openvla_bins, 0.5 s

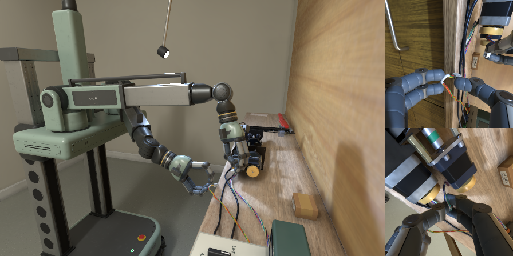R 147 126 686, 20 98 -3, 57 -15 -81, 0, tips 0 -2 144, 12 1 146, -12 2 145. L 60 186 695, 86 48 -20, 37 -84 -40, 13, tips 0 16 129, 12 -14 130, -12 -15 131. Camera 1224, 0 -96 -27

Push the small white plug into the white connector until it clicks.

128 128 128 128 128 128 0 128 128 128 128 128 128 128 128 128 122 124 132 146 165 110 29 128 128 128 128 128 128 128 128 128
